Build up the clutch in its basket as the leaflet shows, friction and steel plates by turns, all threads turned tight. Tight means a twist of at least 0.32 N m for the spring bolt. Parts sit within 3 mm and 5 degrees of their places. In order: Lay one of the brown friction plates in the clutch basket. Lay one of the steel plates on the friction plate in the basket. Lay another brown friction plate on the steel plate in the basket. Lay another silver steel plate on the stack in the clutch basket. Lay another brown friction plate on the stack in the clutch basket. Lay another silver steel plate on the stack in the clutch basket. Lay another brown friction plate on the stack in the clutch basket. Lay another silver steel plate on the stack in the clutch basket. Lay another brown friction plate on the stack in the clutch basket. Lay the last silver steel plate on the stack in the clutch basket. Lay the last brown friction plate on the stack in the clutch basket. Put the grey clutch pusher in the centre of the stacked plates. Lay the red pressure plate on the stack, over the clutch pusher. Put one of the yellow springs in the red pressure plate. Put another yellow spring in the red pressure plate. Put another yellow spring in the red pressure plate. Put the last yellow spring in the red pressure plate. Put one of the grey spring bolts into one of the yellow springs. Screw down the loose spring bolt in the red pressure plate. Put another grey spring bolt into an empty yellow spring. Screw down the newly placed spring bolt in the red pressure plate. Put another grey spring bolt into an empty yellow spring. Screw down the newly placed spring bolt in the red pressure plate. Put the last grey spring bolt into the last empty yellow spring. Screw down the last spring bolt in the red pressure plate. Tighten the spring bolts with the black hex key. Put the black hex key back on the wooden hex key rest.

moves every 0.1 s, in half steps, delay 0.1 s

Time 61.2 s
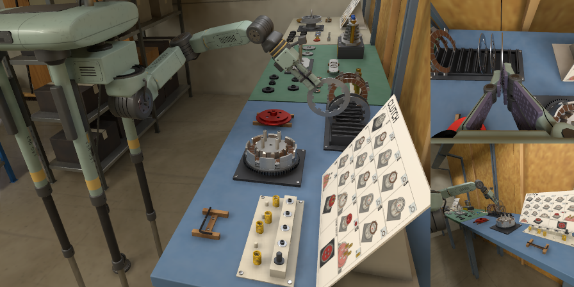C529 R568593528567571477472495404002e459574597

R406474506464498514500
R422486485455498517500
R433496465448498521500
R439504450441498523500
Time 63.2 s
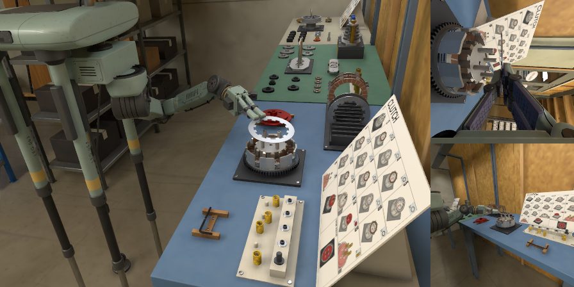C529 R524610499547514413507401488002e427641596

R500522500
R500536500
R500546500
R500544500
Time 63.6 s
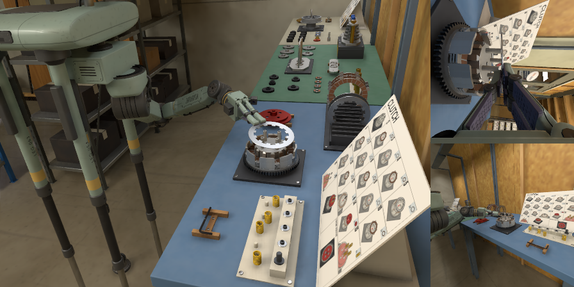C529 R525617499547514413507401488002e424646593

R500536500
R500522500
R500512500
hold
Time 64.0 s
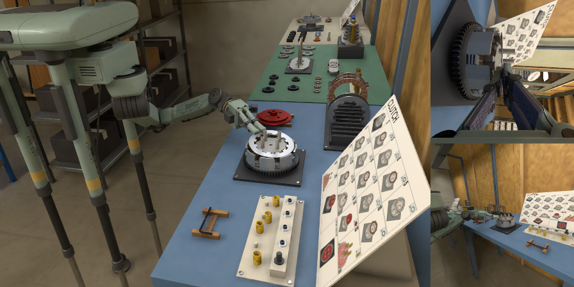C529 R525623498547514413507401488002e422649591

hold
hold
R498498501500500500510
hold
R500496500500500500504
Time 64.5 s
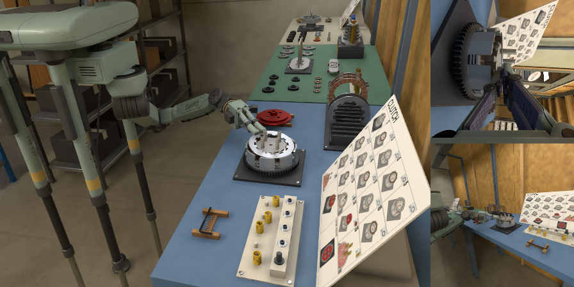C529 R524623499547514413507401488011e422648591

R500498500
R495498507
R489496518
R488494523
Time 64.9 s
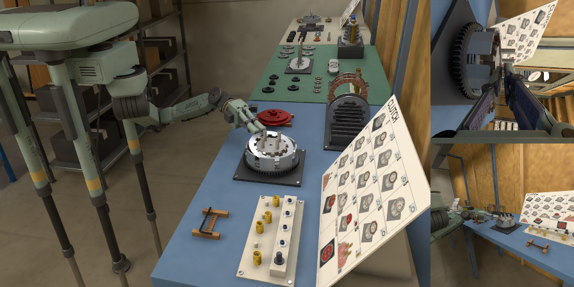C529 R524622500547514413507401487006e420648591

R490496522
R494498513
hold
hold
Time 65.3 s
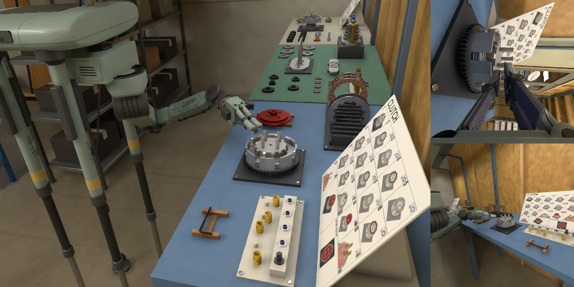C529 R522621503547514413507401488006e417649591

hold
R498492504
R498482508
R503468517503498498500
R511460526509498495500
